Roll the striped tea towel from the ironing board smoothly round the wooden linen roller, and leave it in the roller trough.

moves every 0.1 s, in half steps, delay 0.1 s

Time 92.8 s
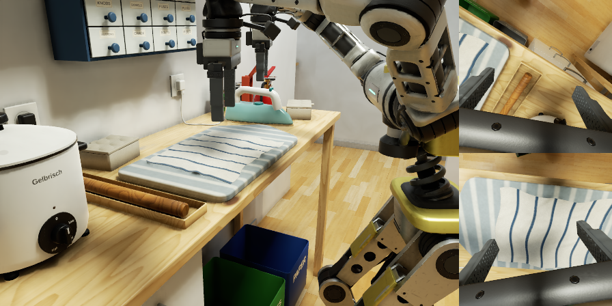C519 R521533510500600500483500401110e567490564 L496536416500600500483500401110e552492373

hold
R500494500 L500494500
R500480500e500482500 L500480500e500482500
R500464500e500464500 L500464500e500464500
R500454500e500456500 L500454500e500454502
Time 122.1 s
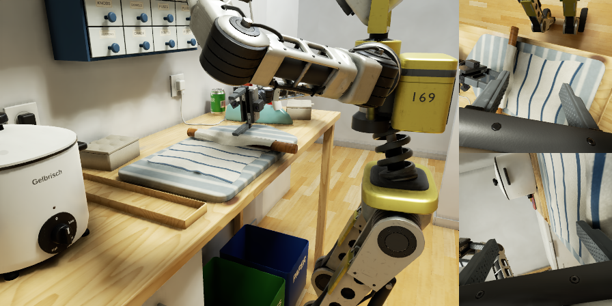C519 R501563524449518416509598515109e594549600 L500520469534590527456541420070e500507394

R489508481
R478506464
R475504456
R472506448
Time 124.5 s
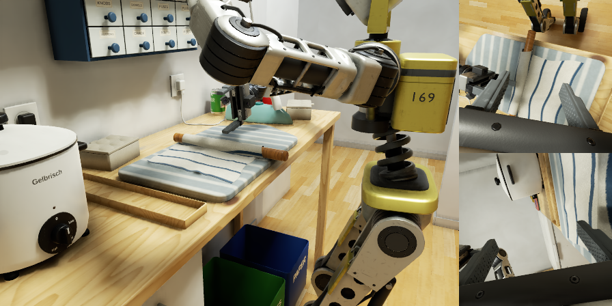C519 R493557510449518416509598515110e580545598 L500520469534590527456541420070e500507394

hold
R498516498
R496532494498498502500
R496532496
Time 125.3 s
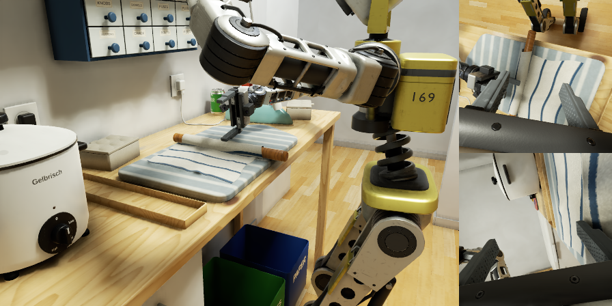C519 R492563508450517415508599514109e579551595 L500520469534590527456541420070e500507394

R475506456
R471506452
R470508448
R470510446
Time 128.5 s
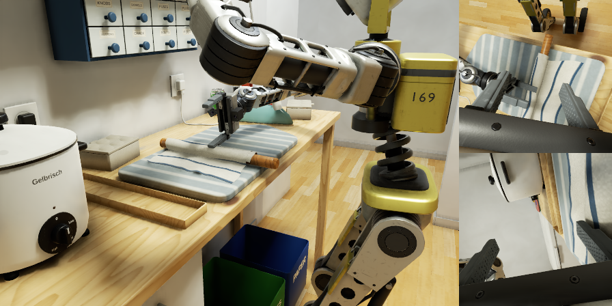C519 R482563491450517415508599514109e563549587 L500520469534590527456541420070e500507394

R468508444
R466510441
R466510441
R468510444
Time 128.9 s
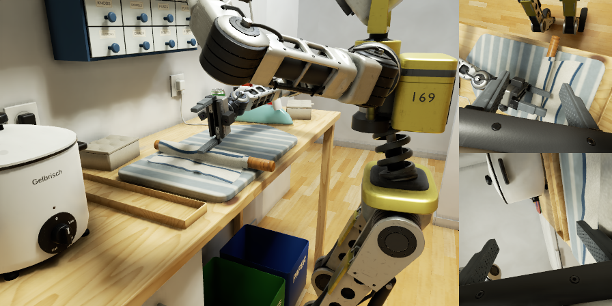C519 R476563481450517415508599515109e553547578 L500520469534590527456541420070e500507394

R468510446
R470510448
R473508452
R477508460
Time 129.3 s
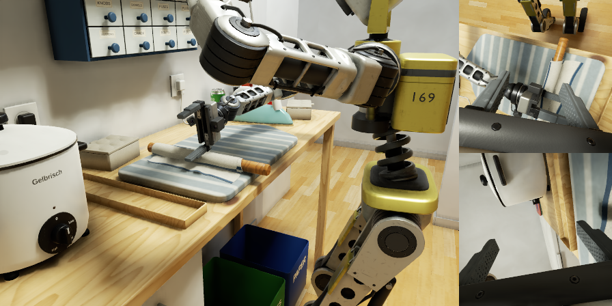C519 R468565468450517415509599515109e545547567 L500520469534590527456541420070e500507394

R482504469
R489490479
R495476492
R505466512
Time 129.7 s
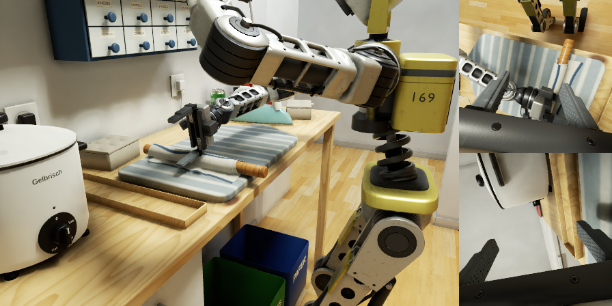C519 R465565461450518415509598515110e541547560 L500520469534590527456541420070e500507394

R518468533
R529478550
R536488561
R539492567
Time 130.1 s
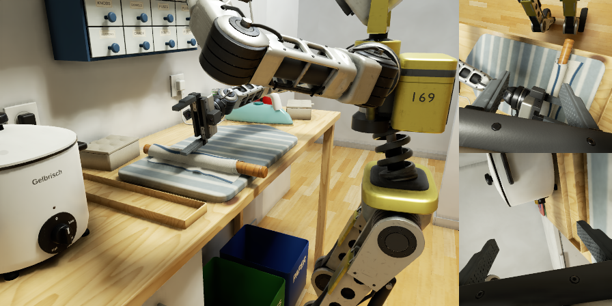C519 R468558467450517415509599515110e543541568 L500520469534590527456541420070e500507394

R536494563
R521496538
hold
R500500498
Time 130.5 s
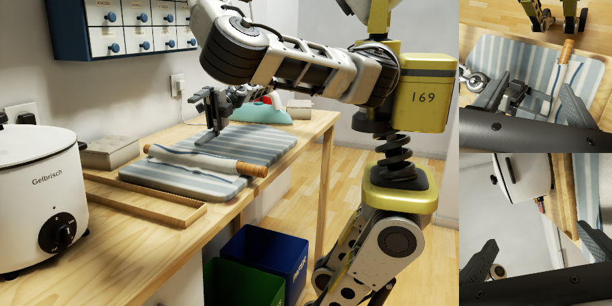C519 R475557480450517415509599515110e551540579 L500520469534590527456541420070e500507394

R500500498
R500502500
R498516498500498500500
R496530496
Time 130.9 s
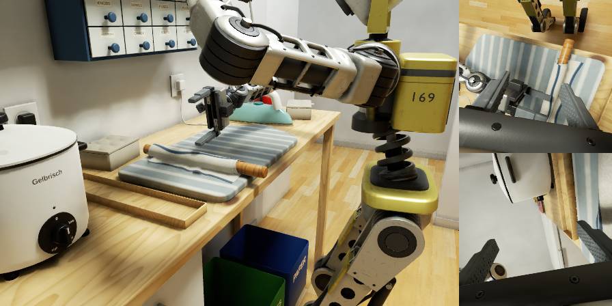C519 R475557479450517415509599515110e551540579 L500520469534590527456541420070e500507394

R496530496
R498522496
R493514485
R486508473
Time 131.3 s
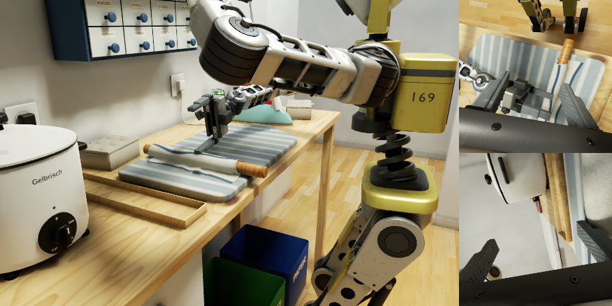C519 R475563478451517415508599515110e552546577 L500520469534590527456541420070e500507394

R479506460
R473504454
R472506448
R470508446
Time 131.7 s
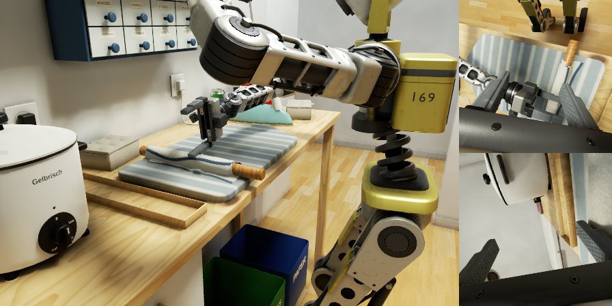C519 R470563471451517415508599515109e546546570 L500520469534590527456541420070e500507394

R468508444
R468508444
R470508448
R473508452
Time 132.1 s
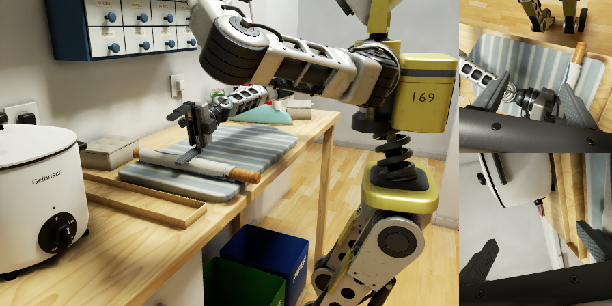C519 R463564459451517415508599515110e540547558 L500520469534590527456541420070e500507394

R477508458
R482506467
R489504481
hold
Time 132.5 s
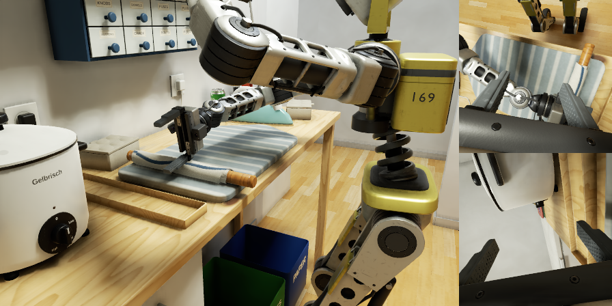C519 R459564450451517415509599515110e537548547 L500520469534590527456541420070e500507394

hold
hold
R498484498
R500468500
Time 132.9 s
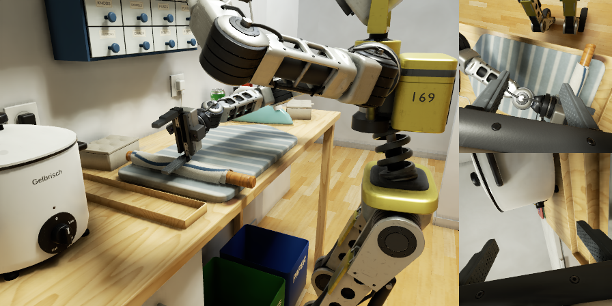C519 R458565449451517415509598515110e537548545 L500520469534590527456541420070e500507394

R512456523
R526456554 L496504500
R541466579 L476528498493500510500
R548478590 L456552495485498519500
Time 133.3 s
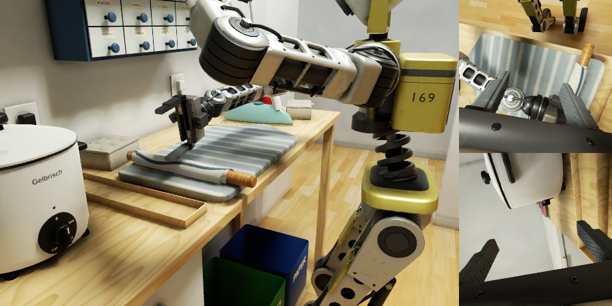C519 R460556454451517415509599515110e537540554 L499520468534590527456541420070e500507394

R550482594 L446564492480498523500e495502508
R550484594 L444564492480500523500
R550482592 L444562492482500523500
R548476590 L444564492482500523500
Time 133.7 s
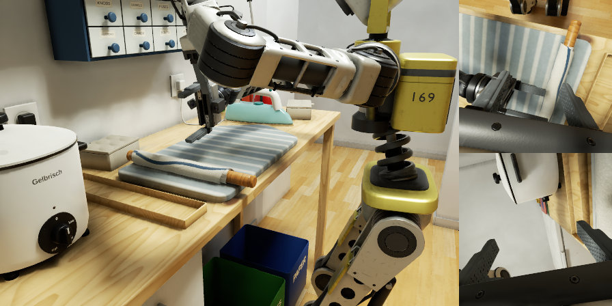C519 R470552472450517415509599515110e546535575 L490531467522596517453526416070e499508396

R544470583 L450566492482500521500
R541464577 L458566495487498517500
R539460573 L470568496491498513500
R535460567 L482572497493500510500
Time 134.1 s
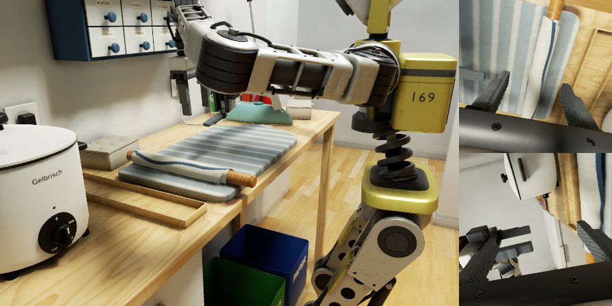C519 R481546493450517415509599515110e560533590 L478547466505600504450505413070e497512398

R521474540 L490576499e500520494
L496578500e500526494
L500580498e500532494
L500574500e500528496
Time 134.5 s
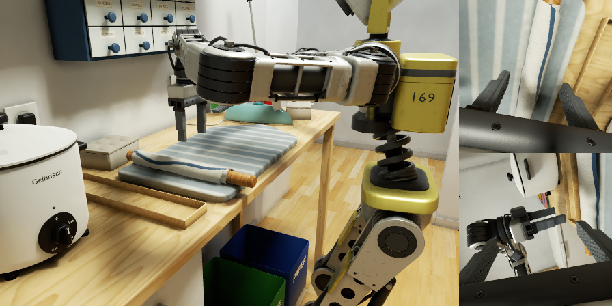C519 R487540502451517415509599515110e568531596 L475564465501600500450501413070e497517397

L502544502
hold
L500500500
R500500500
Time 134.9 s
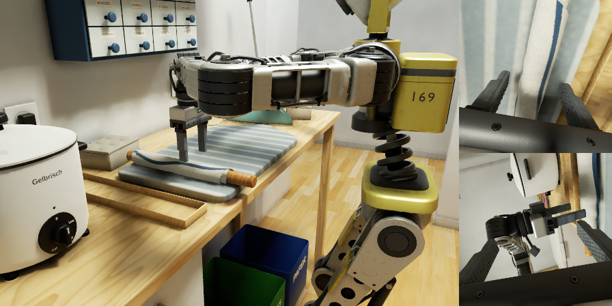C519 R486540502451517415509599515110e568531595 L475574466501600501450501413070e497521396

L500502500
L500516498
L500534498498498502500
L500540498
L502538500
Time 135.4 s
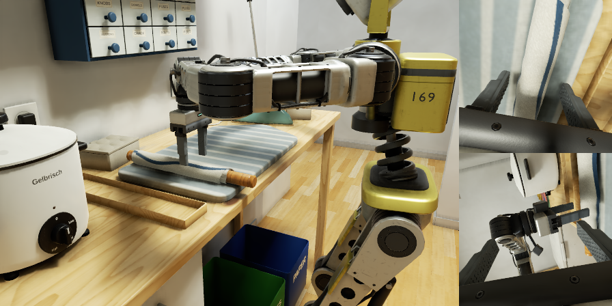C519 R486540502451517415509599515110e568531595 L475577465500600500450501413070e497523396

L500532500
L500524500
L500512500
hold
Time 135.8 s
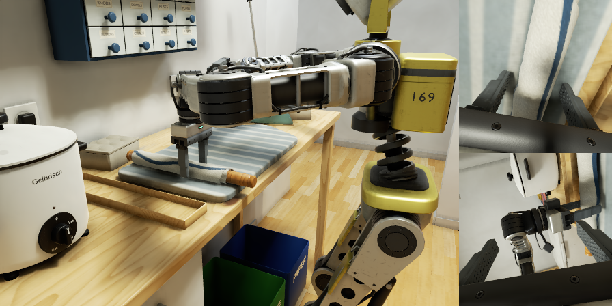C519 R486540502451517415509599515110e568531595 L475585465500600500451500413070e497526397

L500500500
L500500500500500500480
hold
hold
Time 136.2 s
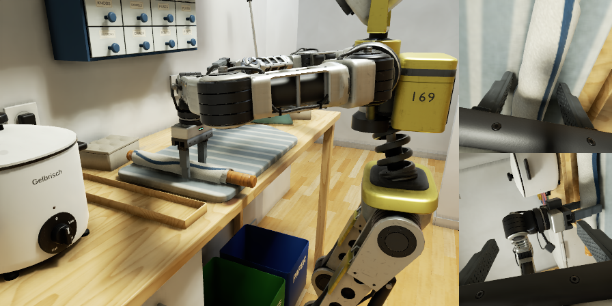C519 R486540502451517415509599515110e568531595 L475586465500600500451500413051e497526397

hold
L500500500500500500480
hold
hold
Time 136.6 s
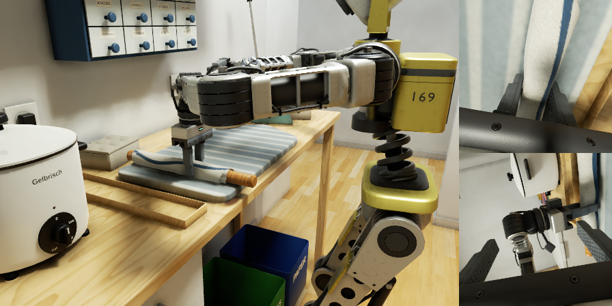C519 R486540502451517415509599515110e568531595 L475586465500600500451500413034e497526397

hold
L500488500500500500495
L500468500
L500452500
L500448500
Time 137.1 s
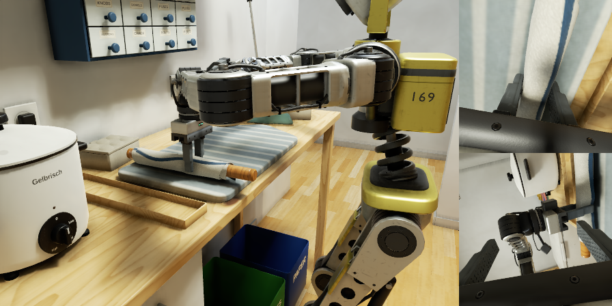C519 R486540502451517415509599515110e568531595 L475583465500600500451500413034e497525396

L500448500
L500448500
L500460502e500478502
hold
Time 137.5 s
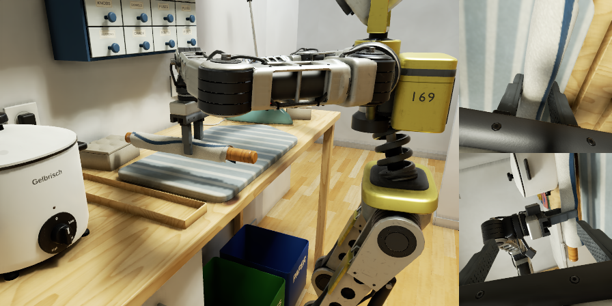C519 R486540502451517415509599515110e568531595 L475570465500600500451500413034e497521396

L500496500
hold
hold
hold
L466504476496500504500
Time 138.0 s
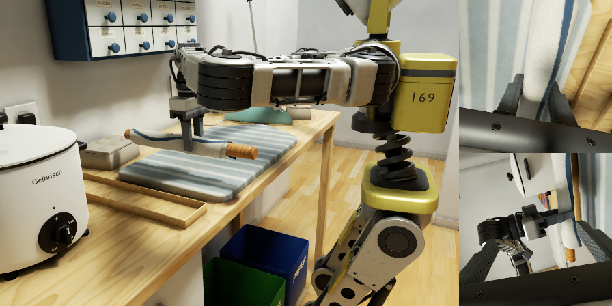C519 R486540502451517415509599515110e568531595 L475569465500600500451499413034e497519397

L431508451492500505500
R500500500 L420510440490498505500
L420510440489498507500
L420508442489500507500
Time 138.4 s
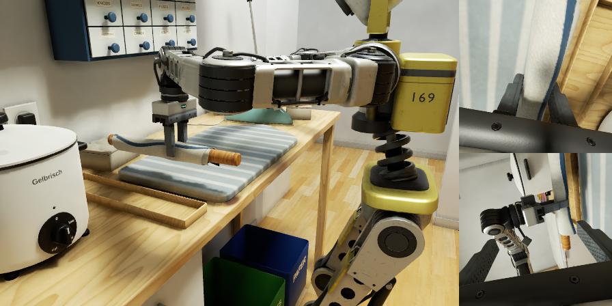C519 R486540502451517415509599515110e568531596 L464571457497600494451494413034e497520395

L422508442487500507500
L426510445489498507500e495494510
L431516449491498507500
L445524458494500506500
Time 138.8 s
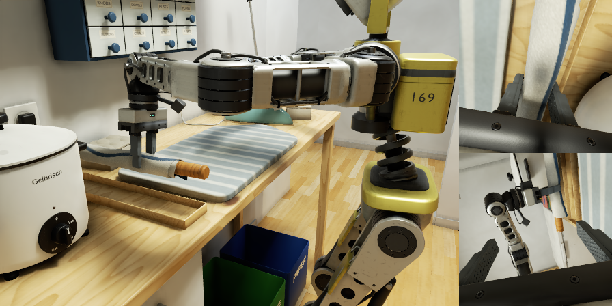C519 R486540502451517415509599515110e568531596 L447573444493599486453485413034e497520396

L462534469494500504500
L483540487
L498542502
L505538512
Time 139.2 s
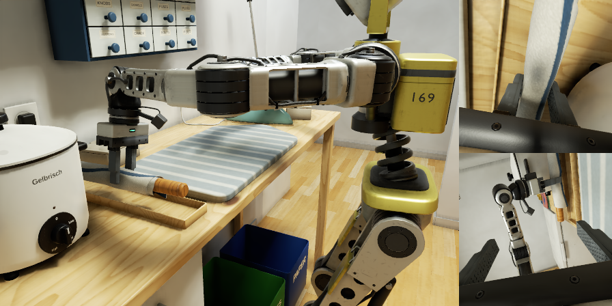C519 R486540502451517415509599515110e568531596 L438579437491598482453480414034e496522398

L509532517
L507528515
L503524508
L502512502
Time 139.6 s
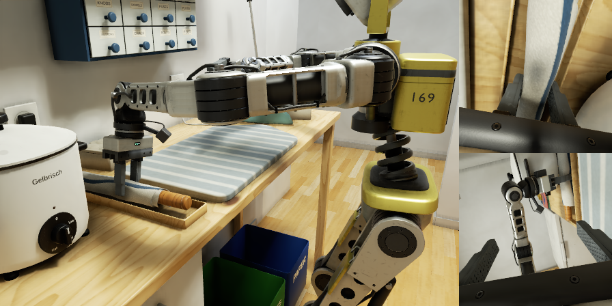C519 R486540502451517415509599515110e568531596 L439588440490598482453480414034e495526400

hold
hold
hold
L500502500500500500513
hold
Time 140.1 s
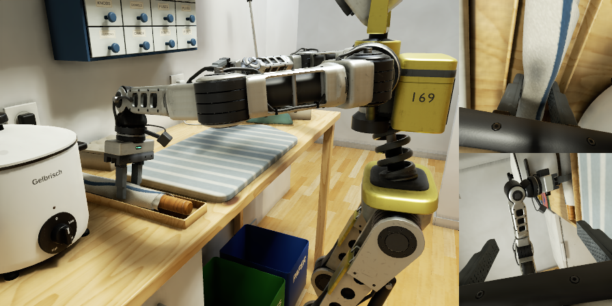C519 R486540502451517415509599515110e568531596 L439590441490598482453480414034e495526400

hold
hold
L500486500
L500462500
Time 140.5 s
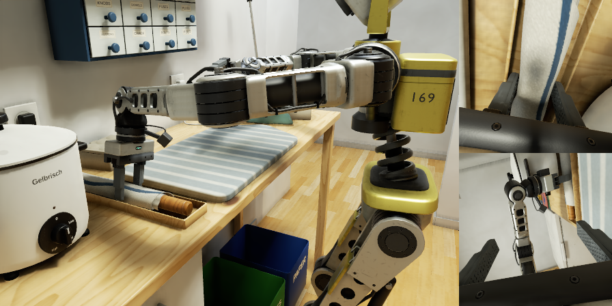C519 R486540502451517415509599515110e568531596 L439590441490598482453480414047e495527400

L506442500498502500500
Re500498500 L514436499498502500503e505468490
Re502508500 L524436500500500500508
L536434501
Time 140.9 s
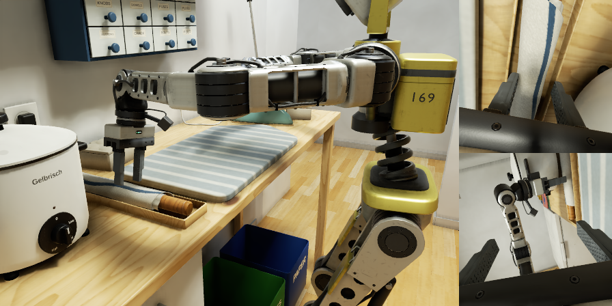C519 R486540502451517415509599515110e568531596 L441579441490598482453479414050e496522398

L546430501500500500508
L554428502
L558428502500500500507
L560428502
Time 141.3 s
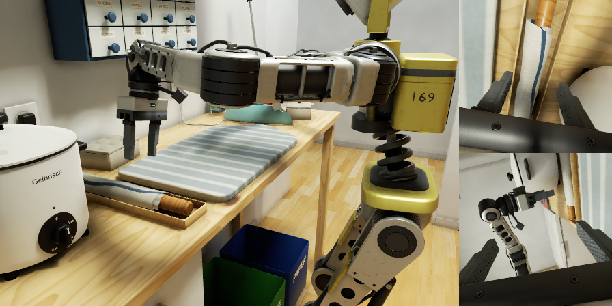C519 R486540502451517415509599515110e569532595 L450564441489598482453479414063e499516393

L546444501
L520474499
L504496500
hold
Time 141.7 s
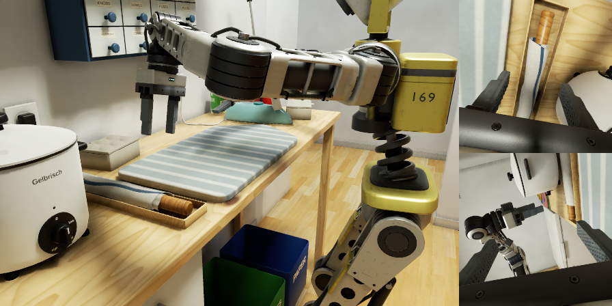C519 R486540502451517415508599515110e569532595 L460553441489598482453479414070e501513390

hold
hold
hold
hold
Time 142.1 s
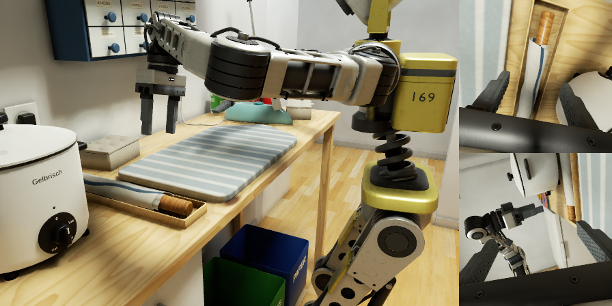C519 R486540502451517415509599515110e569532595 L460553441489598482453479414070e501513390

hold
hold
hold
hold
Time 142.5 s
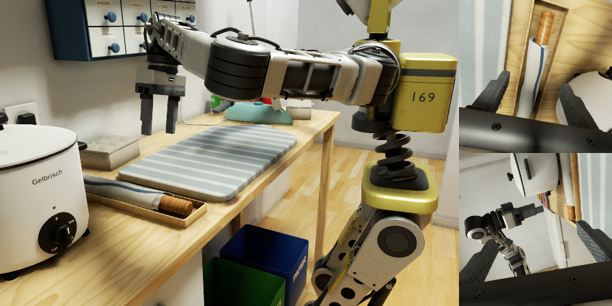C519 R486540502451517415509599515110e569532595 L460553441489598482453479414070e501513390

done
